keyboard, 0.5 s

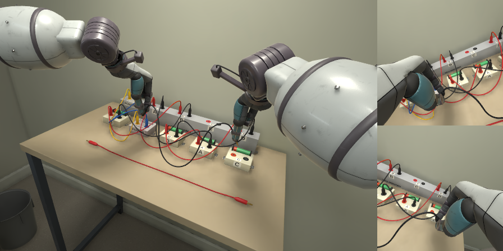R 175 303 540, -11 99 7, 50 -1 87, 0, tips 18 46 153, 24 70 155, 9 56 79. L -119 306 654, 14 99 -4, -30 1 -95, 0, tips 18 -47 153, 25 -71 156, 9 -56 79. Base. Camera 483, 5 48 88, 99 -11 0

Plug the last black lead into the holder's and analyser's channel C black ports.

R> d59 r19 w34 i7 q1 j18 L> d131 r19 w15 k8 l17
